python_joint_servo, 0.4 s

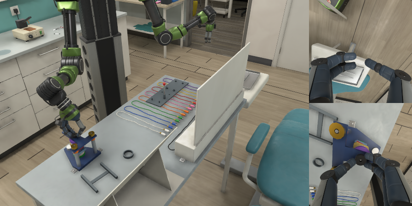R joints 33 17 89 38 -92 113, 541 -441 135, -1 0 -100, -77 -64 1, 18, tips 0 -19 145, 12 18 146, -12 15 146. L joints 74 13 102 -30 -89 -134, 163 708 181, 0 0 -100, -60 80 0, 17, tips 0 18 130, 12 -17 131, -12 -16 130. Torso joints 756. Base. Camera 1532 -634 909, -71 44 -55, 55 84 -3
right.servo_j([0.580, 0.297, 1.555, 0.659, -1.608, 1.977])
right.gripper.move(0.018)
right.move_thumb(0.000, -0.019, 0.145)
right.move_index(0.012, 0.018, 0.146)
right.move_middle(-0.012, 0.015, 0.146)
left.servo_j([1.296, 0.233, 1.784, -0.530, -1.550, -2.342])
left.gripper.move(0.017)
left.move_thumb(0.000, 0.018, 0.130)
left.move_index(0.012, -0.017, 0.131)
left.move_middle(-0.012, -0.016, 0.130)
torso.move(0.756)
base.move(0.000, 0.000, 0.000)

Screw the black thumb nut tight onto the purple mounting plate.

right.servo_j([0.486, 0.180, 1.716, 0.193, -1.230, 2.857])
right.gripper.move(0.001)
right.move_thumb(0.000, 0.001, 0.135)
right.move_index(0.012, 0.001, 0.140)
right.move_middle(-0.012, 0.000, 0.140)
left.servo_j([1.298, 0.232, 1.784, -0.528, -1.550, -2.343])
left.move_thumb(0.000, 0.017, 0.130)
left.move_index(0.012, -0.018, 0.131)
